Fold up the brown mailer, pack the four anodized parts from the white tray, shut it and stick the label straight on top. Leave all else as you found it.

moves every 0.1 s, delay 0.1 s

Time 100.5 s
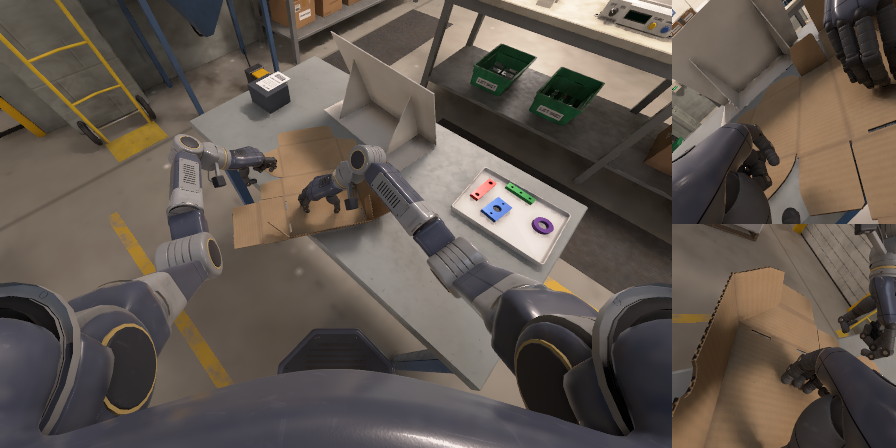C561 R484660348500600500400500510075t513503624i520591625m504595625r487594622l473593608e555616286 L437658376519597512418522447030t516484607i516422608m506456575r490460566l478461559e426613288 E500560

R505491500500496500500i501501500 L503504474500496500500
R512492507500488500500t501498500m500498501 L502508482500497500500
R516496511500484500500 L501509490
R515499511500485500500
R510502507500490500500
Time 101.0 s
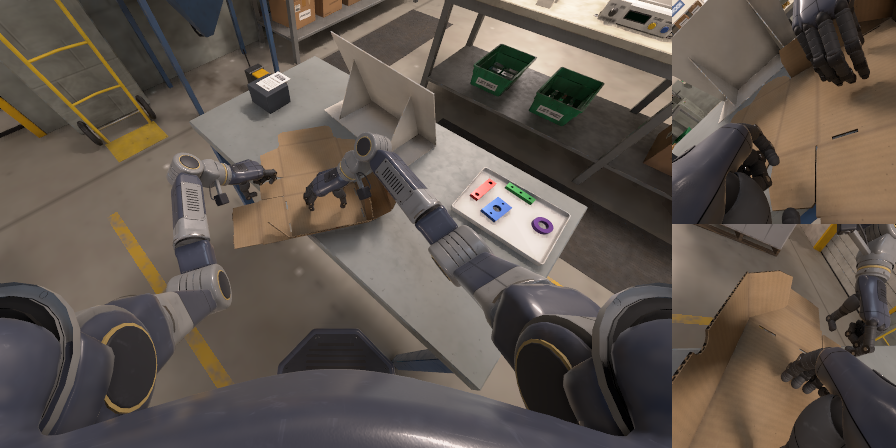C561 R489658351500600500400500492078t515501624i521593625m504593626r487594622l473593608e555613290 L438661367518598513421522443030t516484607i516422608m506456575r490460566l478461559e430622275 E500560

R504506502e500493507
R501508499500499500500
R501510499
R500510499
R501513498m500501500
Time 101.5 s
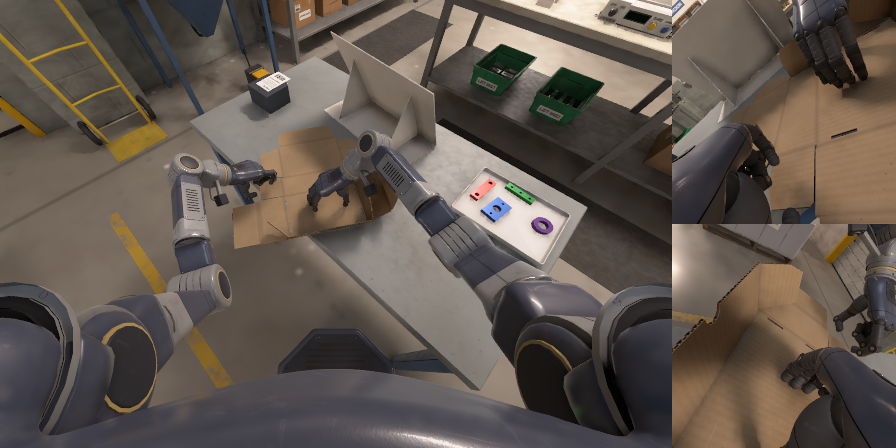C561 R491661353499600500401499486078t515500624i521593625m504592625r487594622l473593608e554610294 L438660367518597513421522443030t516484607i516422608m506456575r490460566l478461559e430623276 E500560

R502515498
Rm500503501
Rt499502500m499504501
Ri500501500
hold
Rt499502501m499505502
Rt499503501
L500500501
Ri499500500m498506502
